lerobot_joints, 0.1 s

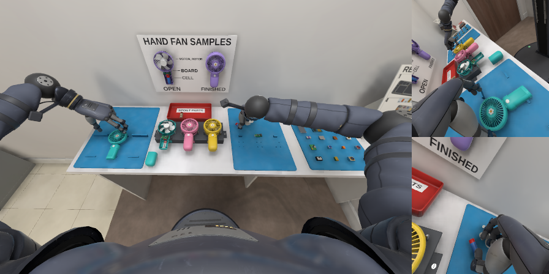R joints 77 46 -92 114 41 -80 93, 540 -179 30, 0 5 -100, 95 -30 -2, 10, tips 18 29 106, 17 65 108, 6 43 74, -10 40 66, -22 39 59. L joints 66 68 -67 82 118 -84 -83, 489 376 73, 0 0 -100, 5 100 0, 88, tips 15 5 124, 23 -99 125, 6 -99 125, -10 -40 66, -21 -39 59. Torso joints 622. Base. Head -2 55. Camera 122 -2 523, 57 -2 -82, -4 -100 0
{"right_j1.pos": 76.7, "right_j2.pos": 46.4, "right_j3.pos": -91.8, "right_j4.pos": 114.1, "right_j5.pos": 40.5, "right_j6.pos": -80.3, "right_j7.pos": 92.5, "right_grip.pos": 11, "right_thumb_x.pos": 17.9, "right_thumb_y.pos": 28.9, "right_thumb_z.pos": 106.4, "right_index_x.pos": 17.4, "right_index_y.pos": 65.5, "right_index_z.pos": 107.6, "right_middle_x.pos": 6.0, "right_middle_y.pos": 43.2, "right_middle_z.pos": 74.1, "right_ring_x.pos": -10.0, "right_ring_y.pos": 40.2, "right_ring_z.pos": 66.1, "right_little_x.pos": -21.5, "right_little_y.pos": 39.4, "right_little_z.pos": 59.2, "left_j1.pos": 66.3, "left_j2.pos": 68.3, "left_j3.pos": -67.0, "left_j4.pos": 82.1, "left_j5.pos": 117.8, "left_j6.pos": -84.0, "left_j7.pos": -82.7, "left_grip.pos": 92, "left_thumb_x.pos": 15.2, "left_thumb_y.pos": 4.7, "left_thumb_z.pos": 124.4, "left_index_x.pos": 23.4, "left_index_y.pos": -98.5, "left_index_z.pos": 125.5, "left_middle_x.pos": 6.1, "left_middle_y.pos": -98.6, "left_middle_z.pos": 125.5, "left_ring_x.pos": -9.5, "left_ring_y.pos": -40.4, "left_ring_z.pos": 66.4, "left_little_x.pos": -21.2, "left_little_y.pos": -39.4, "left_little_z.pos": 59.1, "t1.pos": 622.0, "forward.pos": 0.0, "left.pos": 0.0, "turn_left.pos": 0.0, "pan.pos": -2.0, "tilt.pos": 55.0}

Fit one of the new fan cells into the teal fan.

{"right_j1.pos": 78.4, "right_j2.pos": 51.4, "right_j3.pos": -93.2, "right_j4.pos": 114.6, "right_j5.pos": 44.1, "right_j6.pos": -66.5, "right_j7.pos": 75.9, "right_grip.pos": 11, "right_thumb_x.pos": 17.9, "right_thumb_y.pos": 28.1, "right_thumb_z.pos": 106.1, "right_index_x.pos": 17.2, "right_index_y.pos": 65.0, "right_index_z.pos": 107.4, "right_middle_x.pos": 5.9, "right_middle_y.pos": 43.6, "right_middle_z.pos": 74.2, "right_ring_x.pos": -10.0, "right_ring_y.pos": 40.2, "right_ring_z.pos": 65.9, "right_little_x.pos": -21.1, "right_little_y.pos": 39.4, "right_little_z.pos": 59.3, "left_j1.pos": 66.4, "left_j2.pos": 68.3, "left_j3.pos": -66.9, "left_j4.pos": 82.2, "left_j5.pos": 117.8, "left_j6.pos": -84.0, "left_j7.pos": -82.6, "left_grip.pos": 92, "left_thumb_x.pos": 15.1, "left_thumb_y.pos": 5.2, "left_thumb_z.pos": 124.5, "left_index_x.pos": 23.4, "left_index_y.pos": -98.5, "left_index_z.pos": 125.5, "left_middle_x.pos": 6.0, "left_middle_y.pos": -98.8, "left_middle_z.pos": 125.5, "left_ring_x.pos": -9.5, "left_ring_y.pos": -40.4, "left_ring_z.pos": 65.9, "left_little_x.pos": -20.8, "left_little_y.pos": -39.4, "left_little_z.pos": 58.5, "t1.pos": 621.3, "forward.pos": 0.0, "left.pos": 0.0, "turn_left.pos": 0.0, "pan.pos": -1.9, "tilt.pos": 54.9}
